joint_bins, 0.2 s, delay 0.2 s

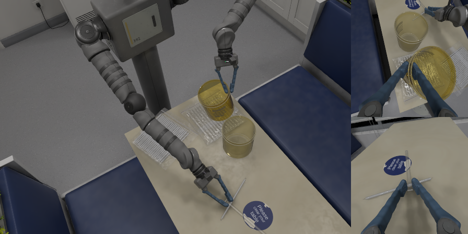R joints 56 0 -46 23 -158 17 10, 865 -106 774, 83 19 -52, 22 -98 0, 13. L joints 113 56 -125 131 75 -57 -104, 504 181 961, 48 -25 -84, -46 -89 0, 4. Camera 1215 -394 2092, -53 21 -82, 53 84 -13

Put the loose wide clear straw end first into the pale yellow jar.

122 137 126 149 127 137 126 25 128 128 128 128 128 128 128 6
